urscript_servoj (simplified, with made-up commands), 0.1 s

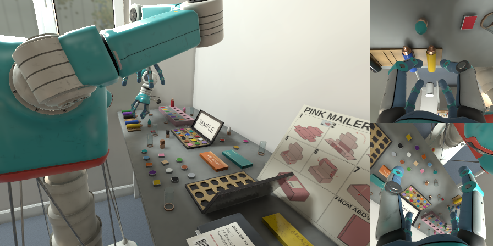R joints 111 25 -62 105 112 -96 16, 289 27 306, 0 0 -100, 0 100 0, 126, tips 0 -73 123, 72 0 123, 0 72 123, -72 0 123. L joints 100 74 -117 113 -69 71 -8, 345 348 85, -34 5 -94, 56 -79 -24, 50, tips 0 32 123, 31 0 123, 0 -32 123, -32 0 123. Torso joints 387. Base. Camera 75 -666 402, 46 82 -33, 88 -48 4
right: servoj([1.9338, 0.4373, -1.0898, 1.8275, 1.9557, -1.6765, 0.2849])
right: rq_move(0)
right: set_thumb([0.000, -0.073, 0.123])
right: set_index([0.072, 0.000, 0.123])
right: set_middle([0.000, 0.072, 0.123])
right: set_ring([-0.072, 0.000, 0.123])
left: servoj([1.7419, 1.2920, -2.0467, 1.9729, -1.2026, 1.2306, -0.1434])
left: rq_move(154)
left: set_thumb([0.000, 0.032, 0.123])
left: set_index([0.031, 0.000, 0.123])
left: set_middle([0.000, -0.032, 0.123])
left: set_ring([-0.032, 0.000, 0.123])
set_torso([0.387])
set_base([0.000, 0.000, 0.0000])

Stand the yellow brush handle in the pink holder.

right: servoj([1.9349, 0.4377, -1.0888, 1.8271, 1.9569, -1.6774, 0.2849])
left: servoj([1.6966, 1.2515, -2.0685, 1.9436, -1.2233, 1.1776, -0.1369])
left: set_index([0.032, 0.000, 0.123])
